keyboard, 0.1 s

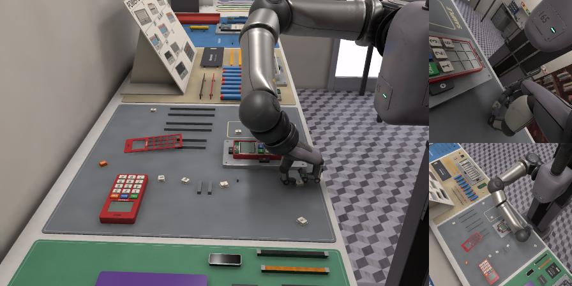R 166 471 648, 0 100 0, 98 0 21, 7, tips 15 25 91, 15 53 92, 5 36 63, -8 34 55. Base. Camera 473, 0 50 87, 100 1 0

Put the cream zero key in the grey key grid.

> x7
